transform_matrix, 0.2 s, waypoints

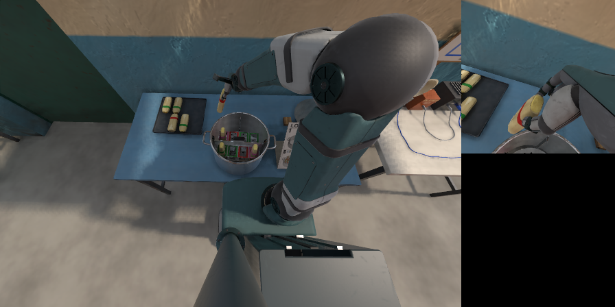R 534 203 365, 5 42 -91, 98 -19 -4, 24, tips 15 20 124, 15 73 125, 6 45 64. Base. Head 0 66. Camera 0 173 890, 41 0 -91, 0 -100 0
matrix: 0.190 0.981 0.047 0.534 0.886 -0.192 0.423 0.203 0.424 -0.038 -0.905 0.365; gripper: 0.024; thumb: 0.015 0.020 0.124; index: 0.015 0.073 0.125; middle: 0.006 0.045 0.064
base: 0.000 0.000 0.000
head: 0.004 1.150

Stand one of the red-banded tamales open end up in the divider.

matrix: 0.285 0.951 0.119 0.511 0.807 -0.306 0.505 0.184 0.516 -0.048 -0.855 0.361; gripper: 0.010; thumb: 0.015 0.025 0.123; index: 0.016 0.068 0.124
